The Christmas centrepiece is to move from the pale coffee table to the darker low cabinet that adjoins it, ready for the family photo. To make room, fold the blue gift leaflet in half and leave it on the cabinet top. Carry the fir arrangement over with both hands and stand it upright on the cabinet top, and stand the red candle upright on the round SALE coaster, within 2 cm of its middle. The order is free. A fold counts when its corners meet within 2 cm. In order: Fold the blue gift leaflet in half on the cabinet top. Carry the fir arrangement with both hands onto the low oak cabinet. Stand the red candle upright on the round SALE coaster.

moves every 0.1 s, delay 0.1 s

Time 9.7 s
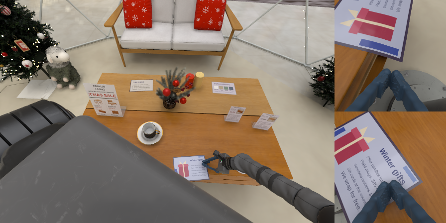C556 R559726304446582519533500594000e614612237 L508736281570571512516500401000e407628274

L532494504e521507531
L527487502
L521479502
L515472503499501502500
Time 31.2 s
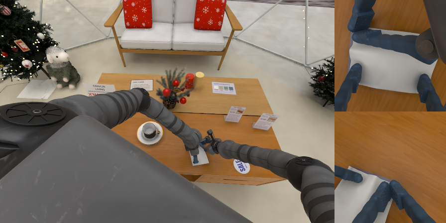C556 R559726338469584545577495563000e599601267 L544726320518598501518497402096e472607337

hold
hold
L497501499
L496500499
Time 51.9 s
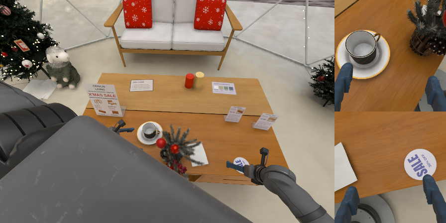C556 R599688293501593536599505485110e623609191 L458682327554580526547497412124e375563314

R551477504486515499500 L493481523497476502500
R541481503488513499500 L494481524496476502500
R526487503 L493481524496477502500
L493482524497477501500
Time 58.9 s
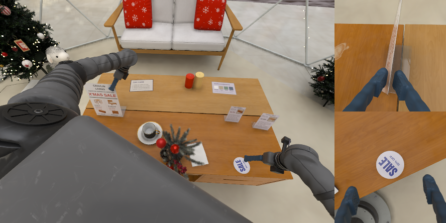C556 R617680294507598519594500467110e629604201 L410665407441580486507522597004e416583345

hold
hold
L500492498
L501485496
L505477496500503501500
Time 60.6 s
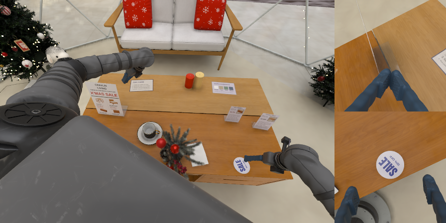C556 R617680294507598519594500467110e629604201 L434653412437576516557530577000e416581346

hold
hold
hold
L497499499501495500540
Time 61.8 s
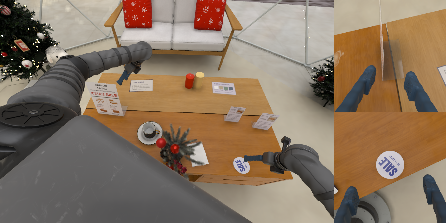C556 R617680294507598519594500467110e629604201 L430650410438579500530524592050e418579348

L484504495502482498500
L481513495
L478521495501494499500
L478525496
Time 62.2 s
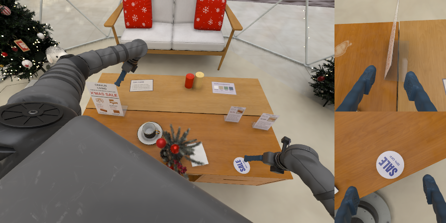C556 R617680294507598520594500467110e629604201 L425652408441580490513522597050e419579348

L480526496
L481525497
L482524497
L484521497
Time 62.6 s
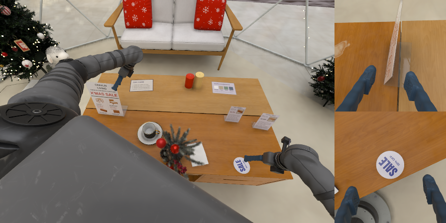C556 R617680294507598520594500467110e629604201 L418661407441580489511522597050e417582346

L488517497
L492511499
hold
hold
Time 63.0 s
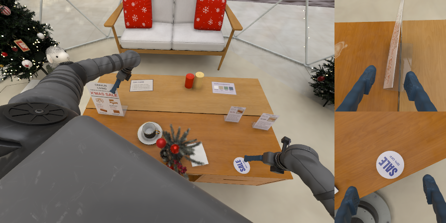C556 R617680294507598519594500467110e629604201 L415666407441580489512522597050e416584345

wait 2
L500500500500500500460
L500500500500500500460
L500500500500500500460
hold
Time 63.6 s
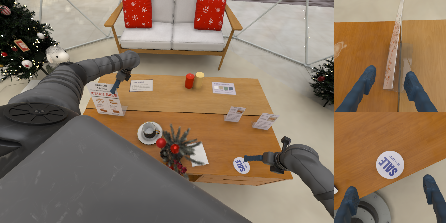C556 R617680294507598519594500467110e629604201 L414666407441580489512521597043e416584345

L500500500500500500468
hold
hold
hold
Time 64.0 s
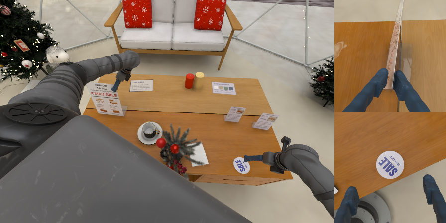C556 R617680294507598519594500467110e629604201 L414666407441580489512521597003e416584345

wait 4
L500496499
L500491497
L500487497
L499486497
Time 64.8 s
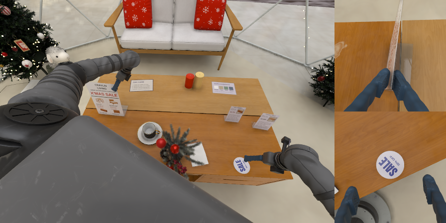C556 R617680294507598519594500467110e629604201 L414666406442580489512521597003e415583345

L500485497
L500486496
L500489497
hold
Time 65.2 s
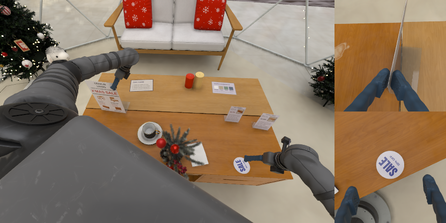C556 R617680294507598519594500467110e629604201 L414661405442581490512521597003e412581344

hold
L500499500500500502500
hold
hold
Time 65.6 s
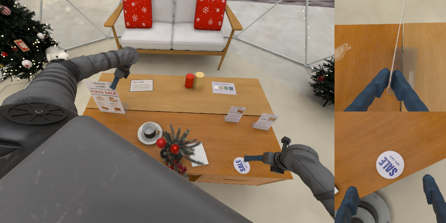C556 R617680294507598519594500467110e629604201 L414660405442580489512521597003e411580344

hold
L508496502499504502500
L517493504498509503500
L528489506496515504500
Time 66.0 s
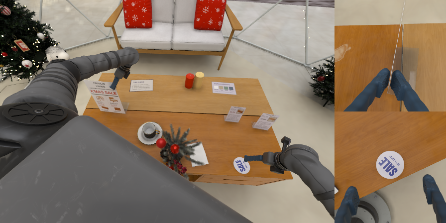C556 R617680294507598519594500467110e629604201 L415660405441580490512522597003e412580344

L533486508495519504500
L536487509495522504500
L537489510496523504500
L534492510497524503500
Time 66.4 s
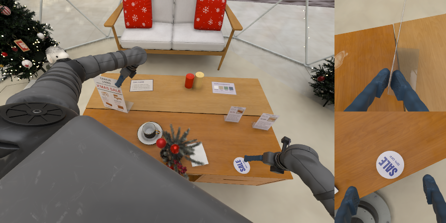C556 R617680294507598519594500467110e629604201 L424656407437577498530527591003e416581346

L532494511499524502500
L530496511500524501500
L529498512500524501500
L529499512500524500500
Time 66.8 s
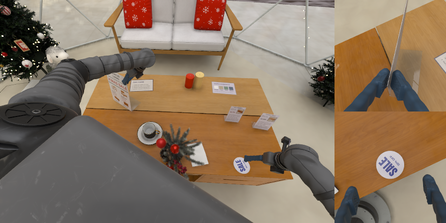C556 R617680294507598519594500467110e629604201 L435654411437576514553530579003e418582347

L529499512500524500500
L529499512500525500500
L530498512501525500500
L530499512501525500500
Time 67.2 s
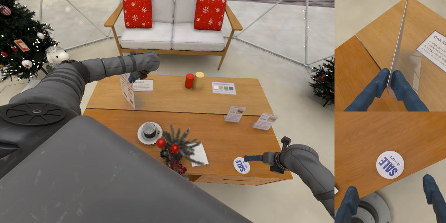C556 R617680294507598519594500467110e629604201 L445654414443576530573530562003e418583346

L530499512501524500500
L530499512500524501500
L530498511500524501500
L530498510500525500500
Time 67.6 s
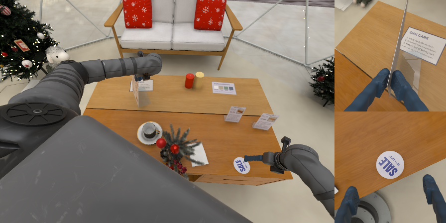C556 R617680294507598519594500467110e629604201 L454654419453576545587530539003e417583346

L530497510501525500500
L530496508501525500500
L531495507502524500500e493493500
L531493505503524502500
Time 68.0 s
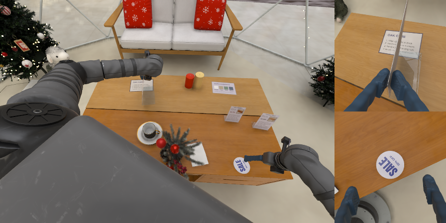C556 R617680294507598519594500467110e629604201 L464653422467576556594531514003e416582345

L532492503505523503500
L533490501506523504500
L534489500507523505500
L534487499507523505500
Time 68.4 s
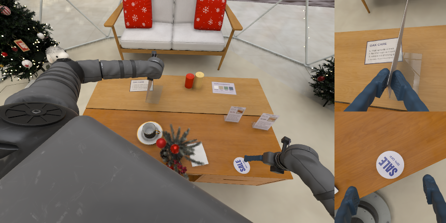C556 R617680294507598519594500467110e629604201 L474651423481573566594534490003e414581345

L534487498507523505500
L533487497507523504500
L533487496507523504500
L533487496507523505500
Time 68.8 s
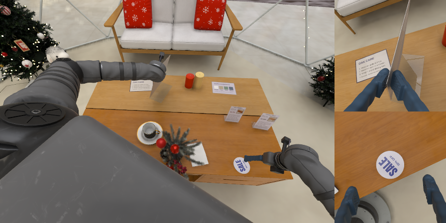C556 R617680294507598519594500467110e629604201 L485647423496567574586540468003e414580345

L533487496507523505500
L533486497507523505500
L533487497507523504500
L533486496507523504500e498491502
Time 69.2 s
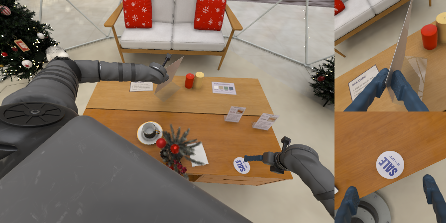C556 R617680294507598519594500467110e629604201 L496644422512562577573548451003e413579345

L534486496507523504500e499491503
L534487495507523505500e500491503
L533487496507523505500e501492503
L532487496507523505500e501492503
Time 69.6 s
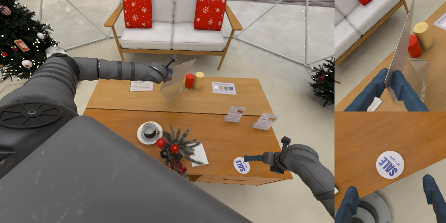C556 R617680294507598519594500467110e629604201 L507639421529558576555555437003e413576346

L531486498508523504500e501492503
L527486501509521504500e502493503
L522485506511517504500e503495503
L514485514516511505500
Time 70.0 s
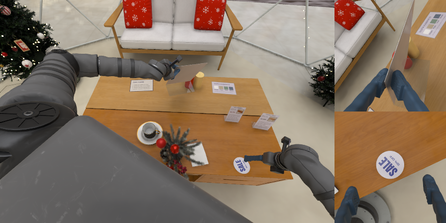C556 R617680294507598519594500467110e629604201 L518635420546554571534563430003e413574348

L508483520520506504500
L502485525523502503500
L498486530523501502500
L496493537520500502500
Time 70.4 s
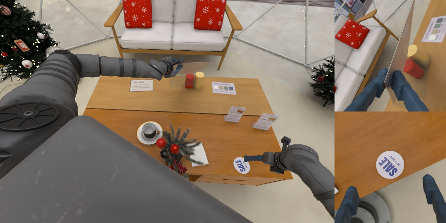C556 R617680294507598519594500467110e629604201 L521631426550542575524577441003e415575348

L495499541515500502500
L496502532509499501500
L496502518505499501500
hold
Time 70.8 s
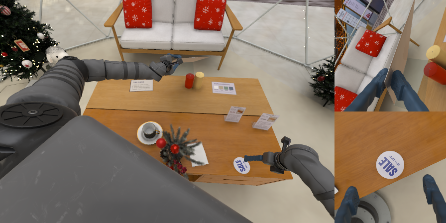C556 R617680294507598519594500467110e629604201 L520630438550529582522587456003e418581347

L499498502
hold
L500498500502500499500
L500499500
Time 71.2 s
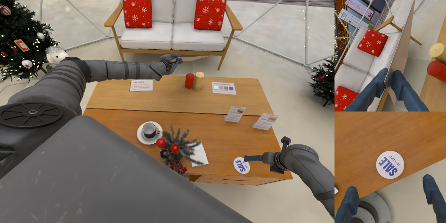C556 R617680294507598519594500467110e629604201 L519630439549529582521588457003e419581348

L500499500502500498500
hold
hold
hold
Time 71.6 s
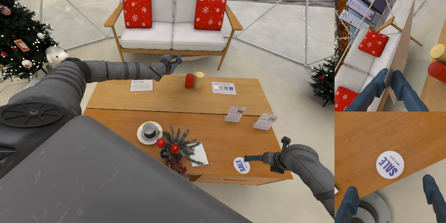C556 R617680294507598519594500467110e629604201 L519630439550527582522588457003e419582347

hold
L498503517504500500500
L497508533507500500500
L495511540508500500500
L495511535507500500500e522513502
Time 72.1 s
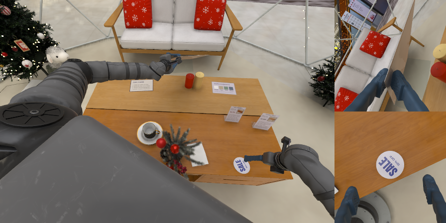C556 R617680294507598519594500467110e629604201 L519630444550525583522589460003e421583348

L496507523e516507502
Le509502502
hold
hold
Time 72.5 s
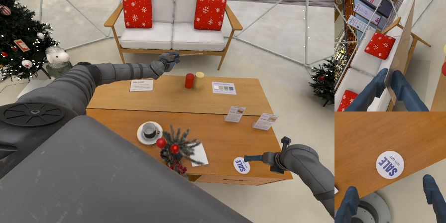C556 R617680294507598519594500467110e629604200 L518634453550521584522591464004e427586348

hold
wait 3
L501497499
hold
hold
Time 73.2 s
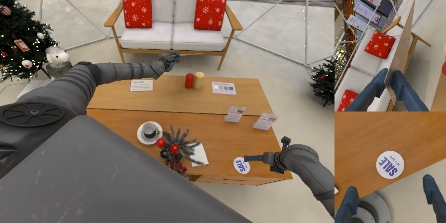C556 R617680294507598519594500467110e629604201 L518634453550521584522591464004e427586348

hold
hold
L500506500502500499500
L500514499503501499500
L500524499503502498500
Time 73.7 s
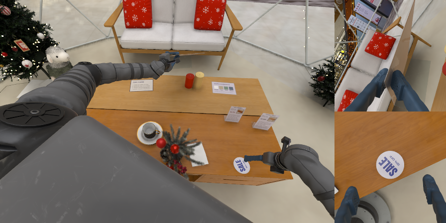C556 R617680294507598519594500467110e629604201 L518634453550520584522591465004e427586348

L500530498503502497500
L499534498503502497500
L499535497
L499533497502501499500
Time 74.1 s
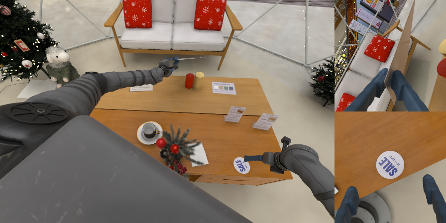C556 R617680294507598519594500467110e629604201 L518644453553517583524591466004e431594345

L500530497
L501527496
L501525496
L500525496
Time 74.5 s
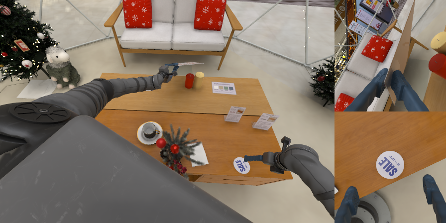C556 R617680294507598519594500467110e629604201 L518654452554516583524591466004e436600343

L500524495500500500500
L501522495495502503500
L501517494490505506500
L501513494485507508500
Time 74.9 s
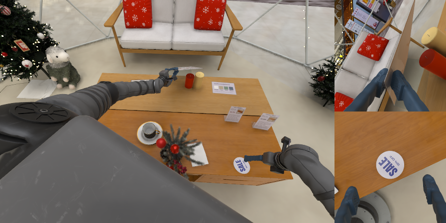C556 R617680294507598519594500467110e629604201 L518662450555521581521590463004e441603341

L500511493484509509500
L502512490482509509500
L501512490481510510500
L501511489480510510500e501478513
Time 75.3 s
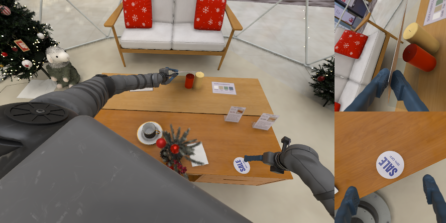C556 R617680294507598519594500467110e629604201 L518667449558540571509583445003e438598345

L501508488480510510500e505481512
L500506486479509506500e505485509
L500503482479507502500e503490506
L501501477483506498500
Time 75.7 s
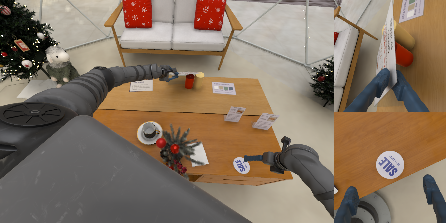C556 R617680294507598519594500467110e629604201 L519670445560560553495569428003e439591349

L502499473488505496500
L502500469492504496500
L503501467493504496500
L502499468493504496500
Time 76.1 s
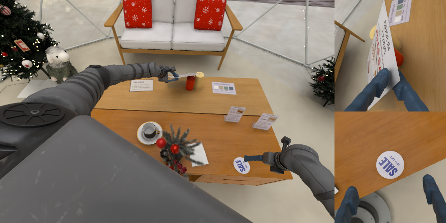C556 R617680294507598519594500467110e629604201 L519670437563563545495561421004e435590349

L502498468492505497500
L502497471492505498500
L501498476492504498500
L501499483
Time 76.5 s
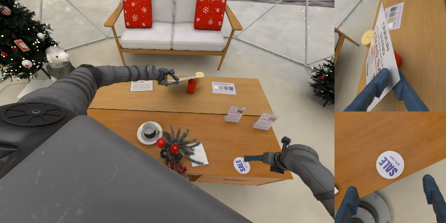C556 R617680294507598520594500467110e629604201 L519669428567563540495557418005e428588348

hold
hold
hold
hold
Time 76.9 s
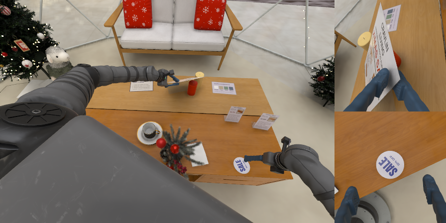C556 R617680294507598519594500467110e629604201 L519669426568563539495556417005e426588347

hold
hold
hold
L499497502494502499500
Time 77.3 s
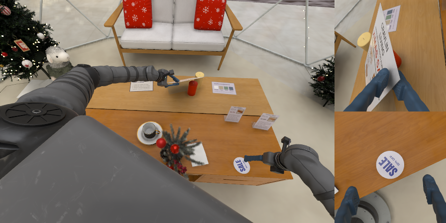C556 R617680294507598519594500467110e629604201 L519669425568563538495556417005e425588347

L499493505490502497500
L499490509484503495500
L500488510480505495500
L504488508478509495500
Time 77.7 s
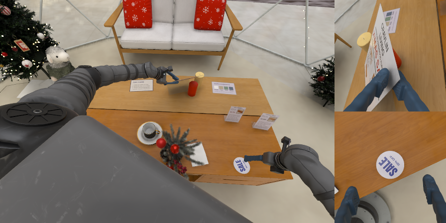C556 R617680294507598519594500467110e629604201 L519667428570564532497548412005e427589347

L507488505479512495500
L510489500481513496500
L510490496485511497500
L509491494490508498500e577491506
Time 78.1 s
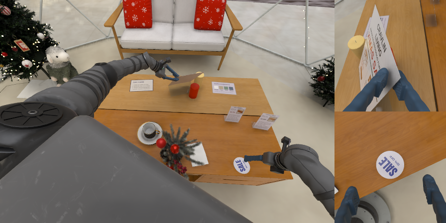C556 R617680294507598519594500467110e629604201 L520664431575565513490531405008e442589351

Le556493502
hold
Le515497500
L500497493e509498500
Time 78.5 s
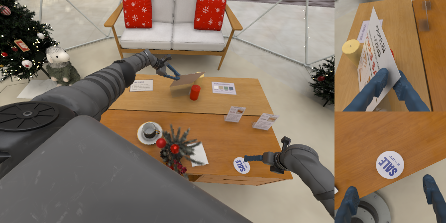C556 R617680294507598519594500467110e629604201 L522663431577564507486526405008e459587352

Le513498500
Le515497500
Le516497500
Le516497500
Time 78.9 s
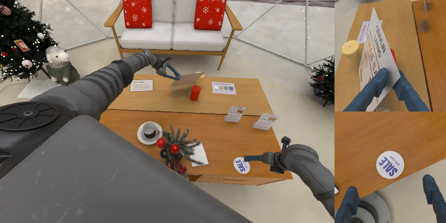C556 R617680294507598519594500467110e629604201 L522663431577564506486526405007e457587352

L500500500501500500500
hold
L500500500501500500500
L500503496501500501500
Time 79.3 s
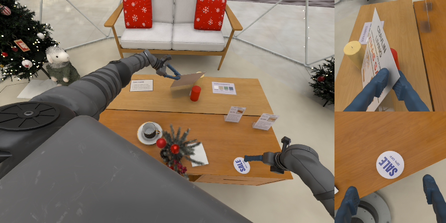C556 R617680294507598520594500467110e629604201 L522663432577563508487528405006e455587352

L501504491502499501500
L502505485505498501500
L504505480507497501500
L505505477509496501500
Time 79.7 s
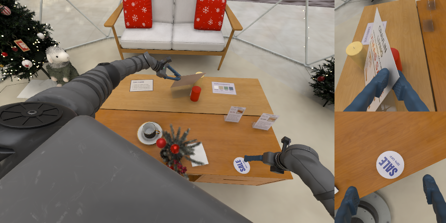C556 R617680294507598520594500467110e629604201 L522663429577562514490534406005e444589351

L506505477510496501500
L506506477510496501500
L507505478509496501500
L508505478508497501500
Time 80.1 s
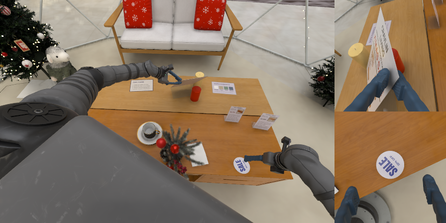C556 R617680294507598520594500467110e629604201 L524665422576560526495545411004e429590347

L510504477507498501500
L511504476506499501500
L512503476506500501500
L514502476505501500500
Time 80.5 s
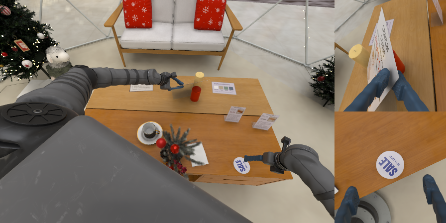C556 R617680294507598519594500467110e629604201 L527667415573559534497553415004e423588346

L515501475504501500500
L513502475503502500500
L513502474503503501500e519471516
L515502473502506501500e512487508
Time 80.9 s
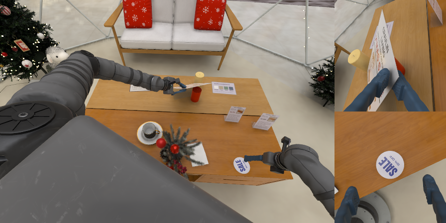C556 R617680294507598519594500467110e629604201 L531668409573556539497559419004e428577352

L520501473502511500500e503506499
L525500473500514500500e492528488
L526499475499514500500e484544480
L525497476497512500500e485547477
